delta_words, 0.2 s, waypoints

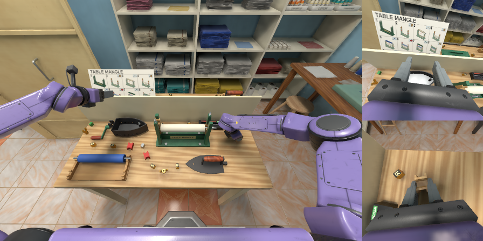R 335 665 426, 53 84 14, 25 0 -97, 27. L -348 381 477, 10 57 81, 99 0 -12, 54. Base. Head 0 50. Camera 704, 0 77 64, 100 0 0

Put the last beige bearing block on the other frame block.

R left 11 up 48 near 2 ccw 5 close 27 L right 0 B500500500
